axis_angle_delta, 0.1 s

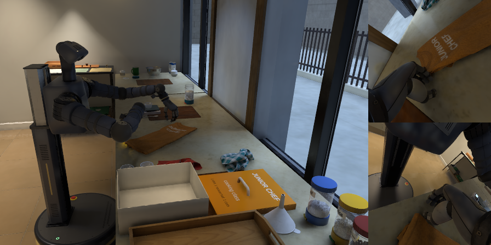R 321 -26 43, -5 4 -100, -70 71 6, 21, tips 15 29 124, 21 65 125, 4 65 125, -13 65 122, -28 67 109. L 610 256 34, -6 5 -100, -78 62 8, 23, tips 15 -28 124, 21 -65 125, 4 -66 125, -13 -66 122, -28 -68 109. Base. Camera 466 -1576 707, 12 93 -35, 99 -13 1

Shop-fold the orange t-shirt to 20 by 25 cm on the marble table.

right position: 0.0 0.1 1.1; rotation: -0.11 -0.99 0.00 0.7; thumb: 0.0 0.0 0.0; index: 0.0 0.0 -0.1; middle: 0.0 0.0 0.0; ring: 0.0 0.0 0.0; little: 0.0 0.0 0.0
left position: -0.4 0.5 0.9; rotation: -0.79 -0.61 0.00 0.5; gripper: 2.3; thumb: 0.0 0.0 0.0; index: 0.0 -0.1 0.1; middle: 0.0 0.0 0.0; ring: 0.0 0.0 0.0; little: 0.0 0.0 0.0
